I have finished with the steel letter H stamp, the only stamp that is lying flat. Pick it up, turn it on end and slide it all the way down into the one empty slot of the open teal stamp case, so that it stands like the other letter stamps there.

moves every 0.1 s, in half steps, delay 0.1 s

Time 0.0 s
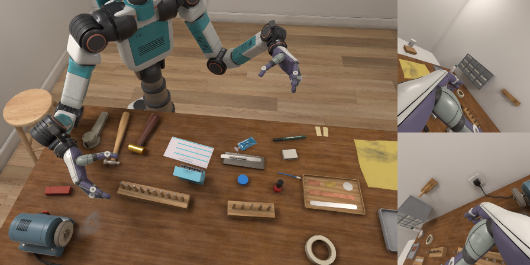C555 R428665332597524494486535407093t515490622i521603619m504605623r487605619l472601598e360698417 L557655410446516417417504555093t515510622i521397619m504395623r487394619l472399598e515707496

hold
R500494500e488488502 L500494502e504494510
R500482502e468466502 L500480502e512480524
R498466502e458444504 L498466502e516462534
R498454502e460432502 L498456502e518450534
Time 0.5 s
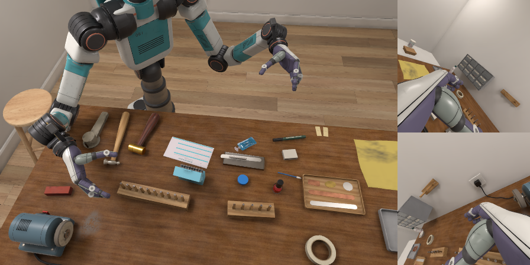C555 R428661332597524494486535407093t515490622i521603619m504605623r487605619l472601598e355691417 L557650410446516417417504555093t515510622i521397619m504395623r487394619l472399598e517703500

R500446502e464428498 L500446502e522444532
R500450500e472434498 L500448500e518446526
R500454500e478440500 L500456500e510450520
R500456500e482444500 L500458500e508452518
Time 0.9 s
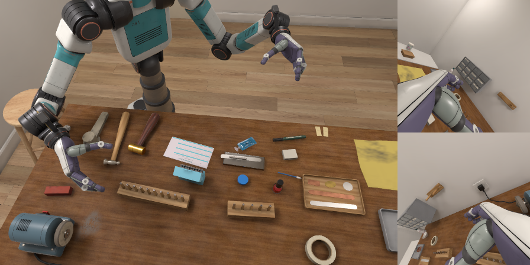C555 R428649332597524494486535407093t515490622i521603619m504605623r487605619l472601598e348677416 L557639410446516417417504555093t515510622i521397619m504395623r487394619l472399598e521691506

R500460500e484446502 L500458500e508452520
R500462500e484446504 L500460500e506452520
R498460500e482444502 L500460500e508450520
R498462500e482444502 L500464500e508450524
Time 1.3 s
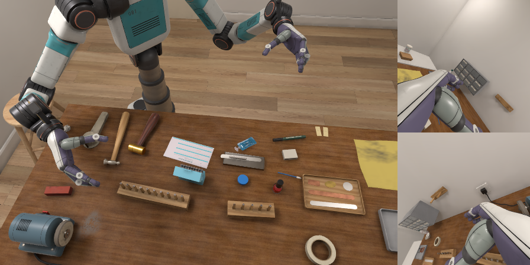C555 R428642332597524494486535407093t515490622i521603619m504605623r487605619l472601598e346667416 L557631410446516417417504555093t515510622i521397619m504395623r487394619l472399598e522682509

R500472500e486450506 L500476500e504454526
Re488468506 L500490500e504472522
Le506490512
hold
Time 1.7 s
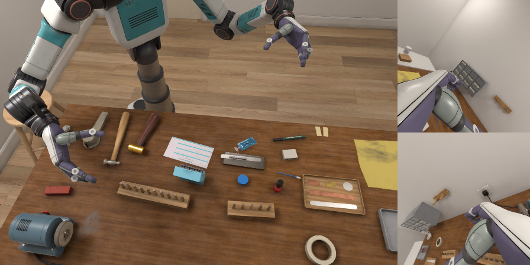C555 R428637332597524494486535407093t515490622i521603619m504605623r487605619l472601598e342657417 L557627410446516418417503555093t515510622i521397619m504395623r487394619l472399598e524673514

hold
hold
hold
Li499500500m500504501r500501500
Li497500500m500521500r500515503l500505503
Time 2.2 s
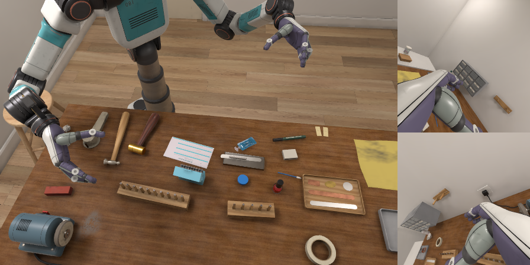C555 R428637332597524494486535407093t515490622i521603619m504605623r487605619l472601598e342657417 L557627410446516417417503555093t515510622i521397619m504395623r487394619l472399598e524673515

Li496500500m501551487r500544498l502527507
Li495500500m502558471r503566474l506553497
Lm502543469r504556459l509559476
Lm501520479r504530466l507541469
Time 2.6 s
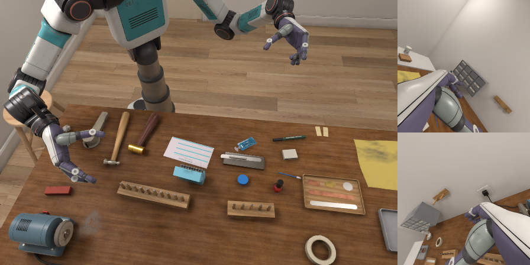C555 R428637332597524494486535407093t515490622i521603619m504605623r487605619l472601598e342657417 L557627410446516417417503555076t515510622i517397619m505442613r487437618l473425606e524673515

Lr502509479
Lm500504493r500502493l502504491
Lr500501495l501501498
Ri499500500m500496501r500499500 Lr500501497l501501498
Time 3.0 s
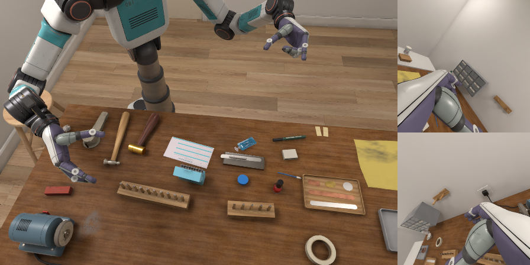C555 R428637332597524494486535407093t515490622i521603619m504605623r487605619l472601598e342657417 L557627410446516417417503555066t515510622i515397619m506462591r491468581l480466575e524673515

Ri497500500m500479500r500485503l500495503 Ll501501498
Ri496500500m501449487r500456498l502473507 Ll501501498
Ri495500500m502442471r503435474l506447497 Ll501501497
Rm502457469r504444459l509441476
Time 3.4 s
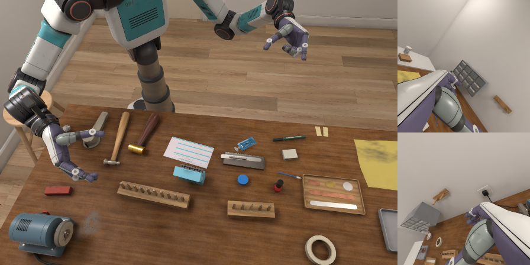C555 R428637332597524494486535407088t515490622i519603619m504582623r487588622l472594602e342657417 L557627410446516417417503555065t515510622i515397619m506464587r491469579l481467573e524673515

Rm501480479r503470466l507459470 Ll501500498
Rr502491479l505483476
Rm500496493r500498493l502495491
Rr500499495l501499498 Ll501500500
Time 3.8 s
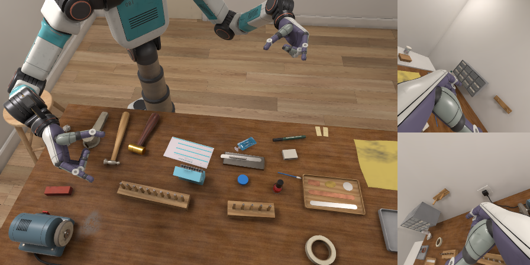C555 R428637332597524494486535407066t515490622i515603619m506539592r491532582l480534576e342657417 L557627410446516417417503555065t515510622i515397619m506464587r491469578l481468571e524673515

R502498502500500498500r500499497l502499498
R508496504504500492500l502499497e500500500
R516492506508500484500e502502500
R524486510512500474500l501499498e506506502
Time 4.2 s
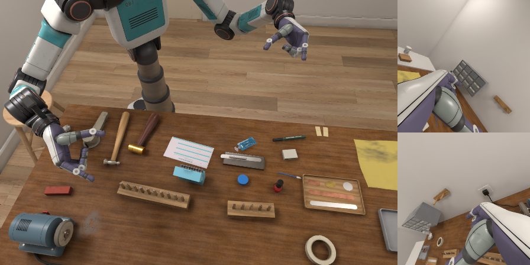C555 R429637332597522495487536408065t515490622i515603619m506537587r491532579l481533574e342657417 L557627410446516417417503555065t515510622i515397619m506464587r491469578l482468571e524673515

R532480514516500464500l501500498e508510504
R538474516522498456500e512512504
R540468518528498448500e514516504
R540464520534498440500e516518506
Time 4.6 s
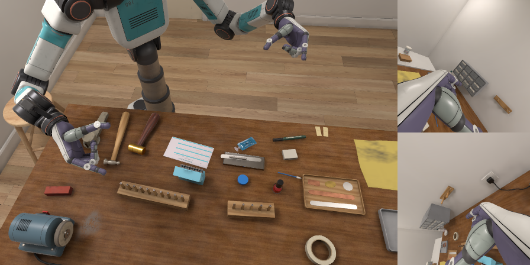C555 R435632335600497496498550413065t515490622i515603619m506536587r491531578l481532571e344659418 L557627410446516417417504555065t515510622i515397619m506464587r491469578l482468571e524673515

R538462522542496432500e518520508
R534458522550492424500e520520508
R528458516556490420500e522522508
R524460510564488416500e526522506
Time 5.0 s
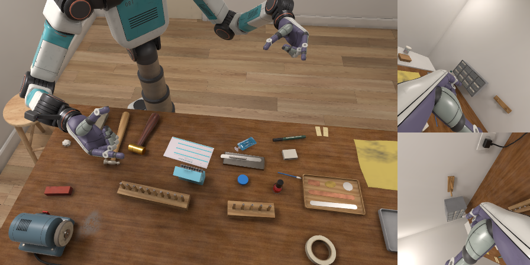C555 R444620340582444488538568438065t515490622i515603619m506536587r491531578l481532571e349665420 L557627410446516417417504555065t515510622i515397619m506464587r491469578l482468571e524673515

R516466508572486410500e528524506
R510476502578484408500e530526510
R506488496580480406500e532524510
R502502492584476402500e532522512
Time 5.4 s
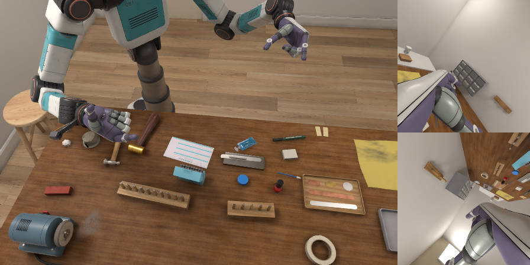C555 R446613340541419458580554475065t515490622i515603619m506536587r491531578l481532571e354669421 L557627410446516417417503555065t515510622i515397619m506464587r491469578l482468571e524673515

R502520490588474400500e536526512
R508534490590474400500e538524510
R518548492592474400500e538522510
R526564498592476402500e538522510
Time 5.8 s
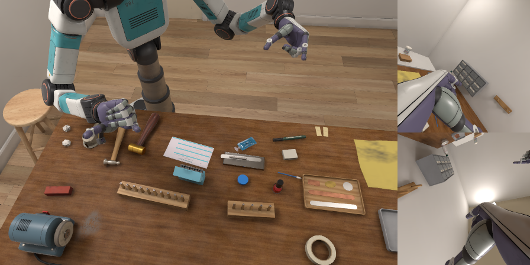C555 R445618336500449414599486508065t515490622i515603619m506536587r491531578l481532571e361674423 L557627410446516417417503555065t515510622i515397619m506464587r491469578l482468571e524673515

R534574508590478404500e538520510
R542582518590480408500e536518510
R550584528588486412500e536516508
R554584540586490418500e536514508
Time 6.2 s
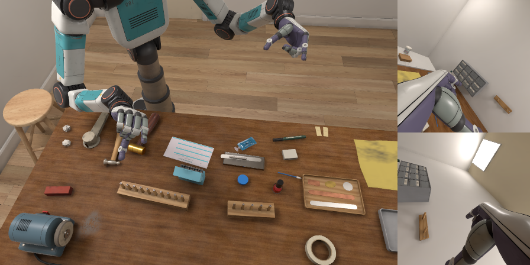C555 R453637337505519402562422488065t515490622i515603619m506536587r491531578l481532571e370678425 L557627410446516417417503555065t515510622i515397619m506464587r491469578l482468571e524673515

R556582550584494424500e534514508
R558576558580498432500e534512506
R556568564576502442500e532510506
R552562568572504450500e530508504
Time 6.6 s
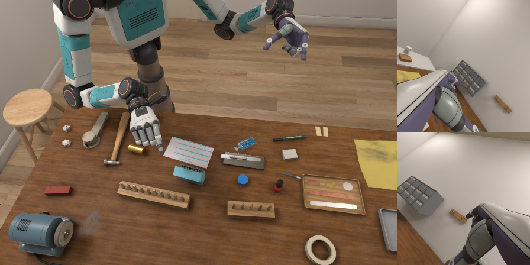C555 R467657348535564431515424437065t515490622i515603619m506536587r491531578l481532571e378681428 L557627410446516417417503555065t515510622i515397619m506464587r491469578l482468571e524673515

R548554570566504458500e526506504
R542544568560506466500e524506504
R534536564552508474500e522504504
R528532558544506480500e518504502
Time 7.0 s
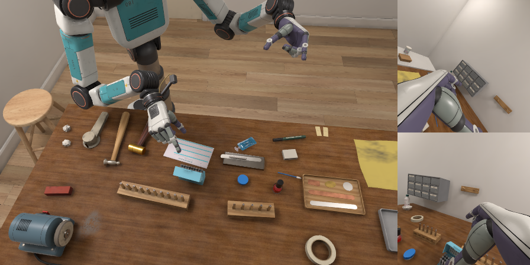C555 R478670365557575466492464407065t515490622i515603619m506536587r491531578l481532571e384683429 L557627410446516417417504555065t515510622i515397619m506464587r491469578l482468571e524673515

R522524550538506484500e516504502
R516518540530504490500e514504500
R512510530520504494500e510502500
R508506520512502496500e506500500
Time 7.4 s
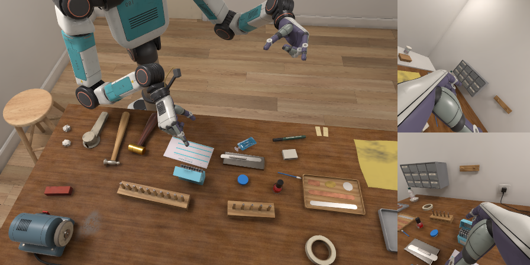C555 R484676377565575485485494401065t515490622i515603619m506536587r491531578l481532571e388684430 L557627410446516417417503555065t515510622i515397619m506464587r491469578l482468571e524673515

R502502508506500498500
hold
hold
R500500500 L500502498
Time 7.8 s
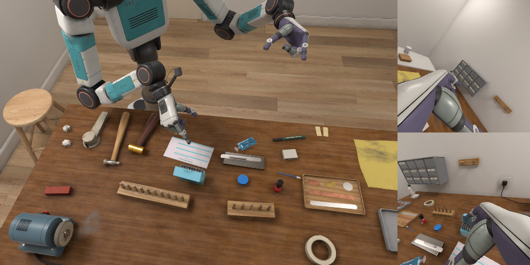C555 R485677380566574489484500401065t515490622i515603619m506536587r491531578l481532571e388684430 L557627410446516417417504555065t515510622i515397619m506464587r491469578l482468571e524673515

R500504500t500504500i500497501 L496512492504504494500t500496500i500503501
R502508500t500508500i500494502 L490526484508510486500t500492500i500506502
R504512500t500510500i500491503 L484540476510514480500t500490500i500509503
R504516500t500511500i500490503 L480550468512516474500t500489500i500510503
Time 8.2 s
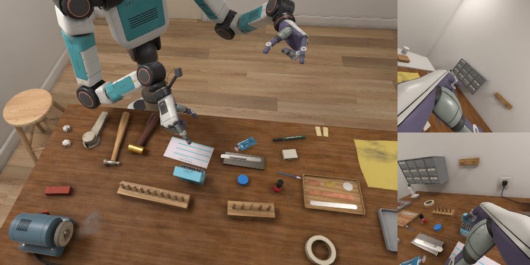C555 R485678380566574489484500401057t515495622i515599620m506536587r491531578l481532571e388684431 L556632408443523421420507560057t515505622i515401620m506464587r491469578l482468571e526672515

R504516500t500511500i500489502 L480556466514518472500t500490496i500511497
R504516500t500511500i500489502 L478556466514518472500t500489489i500511491
R504516500t500510500i500489501 L478556466514518472500t500490487i500511485
R504516500t500508500i500491501 L478554466516518472500t501491488i501510486
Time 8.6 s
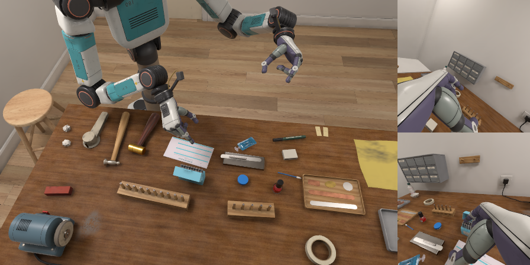C555 R486681379566574489484500401040t515507622i515588622m506536587r491531578l481532571e388684432 L552643401440540431430515570039t515492618i515413619m506464587r491469578l482468571e528670513

R502514502t500506500i500491500 L476554468516518472500t501491493i501510492
R504516500t500504500i500490500 L478556466514518472500t502491495i502510497
R504518496t500505500i499492500 L478558462514518474500t501490497i501509499
R504518498t500506500i499492500 L476556462514518474500t501489498
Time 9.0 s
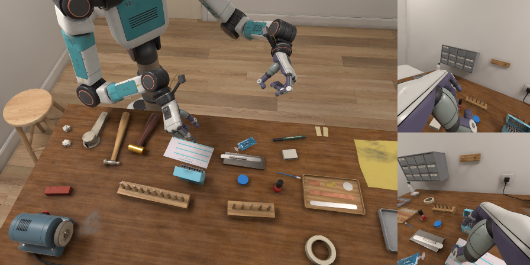C555 R487686380566574489484500401024t515516622i516574623m506536587r491531578l481532571e387684433 L546658393443562447446520582019t517480606i517427606m506464587r491469578l482468571e532668507

R504516498t500507500i500493500 L476556464514518472500t501491499i501505499
R504516500t500507500i501492499e498500498 L476556466514518472500t500499499i501505499
R504516500t500508500e498500498 L476556466516518472500t500501500
R504516500t500509500e498500502 L476556468516518472500t500501500
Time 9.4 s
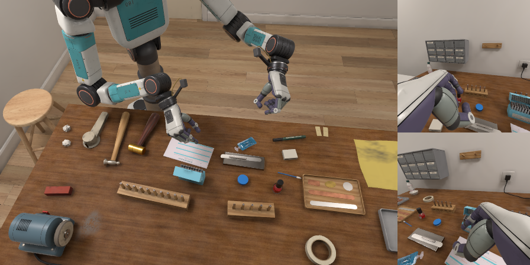C555 R488689379566574489484500401012t515524622i516565623m506536587r491531578l481532571e387685433 L541672385451579463463520591008t518471604i518434605m506464587r491469578l482468571e534666498

R504516502t500505498i500496499m500500499r500500499l501500499e500500504 L476556466514518472500t500497500i500501500
R504514502t500501500i499505501l501500500 L474556466514518472500t500499499i500502499m500500499r500500499
R504516500t500502500i500502501 L474556466514518472500t500496498i500506498m500501497r500501497l501500498
R504516498 L474558466514518472500t500498500i499500500m501500500r500500499l501500500
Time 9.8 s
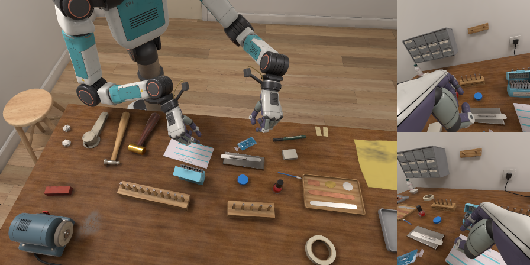C555 R489693379566574489484500401005t515530621i516563622m506536587r491531578l481532571e387685434 L537684379463590477478516596006t517471604i518435605m506464587r491469578l482468571e534665491

R506516498i500499500 L478560470514518472500t500497500i500502500m501500500
R506516500t501514495i501487497m500499498r500499498l501500498 L480562474514518474500t500500501i499497501m500499502r500499501
R504514500t500501500i500499500m500500501r500500501l501500500 L486562482512516476500i500498501
R502512500i500501500m500500501r500500501 L492556492510514478500
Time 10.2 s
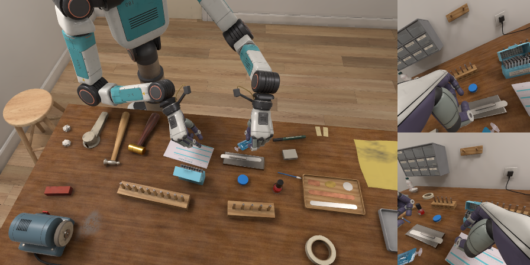C555 R490697379566574489484500401001t515534621i516563622m506536586r491531578l481532570e387685435 L533698373480598492495507600002t517468604i518438604m507464586r492469578l482468570e532663481

R502510502r500500501 L496546498508512482500
R502508502 L498534498506508486500
L498520500504504492500
R500500500
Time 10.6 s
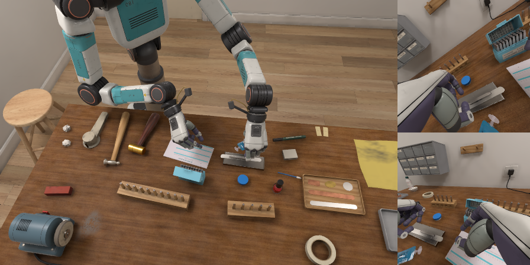C555 R491699379566574489484500401002t515533622i516563622m506536587r491531579l482532571e387685436 L532709372494600500505500600004t517469604i518436605m506464587r492468578l482468570e529663477

hold
L500498500
hold
hold
hold
